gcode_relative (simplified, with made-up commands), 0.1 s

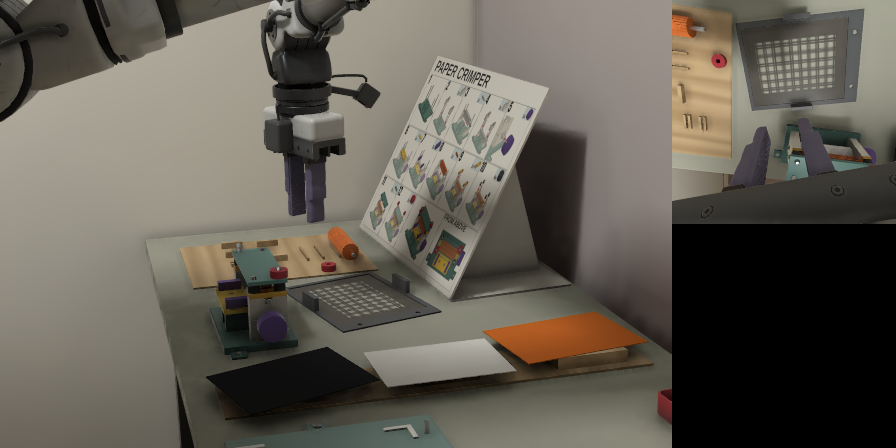R 537 359 843, 0 1 -100, 46 -89 -1, 31. Base. Camera 429 -958 1191, 10 96 -27, 99 -12 -3

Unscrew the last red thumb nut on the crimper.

G91 G1 X-6.2 Y-18.7 Z-0.1 A0.0 B0.2 C-11.2 S31.1
